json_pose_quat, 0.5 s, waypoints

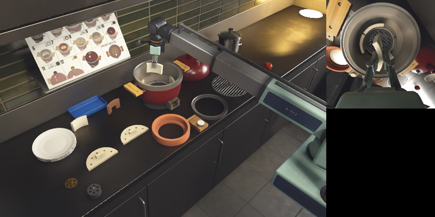R 942 136 236, 13 -1 -99, 66 -75 10, 13. Base. Camera -44 955 1028, 56 -50 -65, -67 -75 0
{"arm": {"position": [0.942, 0.136, 0.236], "rotation": [0.030, 0.933, 0.355, 0.057], "gripper": 0.013}, "base": [0.000, 0.000, 0.000]}

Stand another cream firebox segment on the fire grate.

{"arm": {"position": [0.980, 0.041, 0.181], "rotation": [0.013, 0.966, 0.257, 0.003], "gripper": 0.000}}
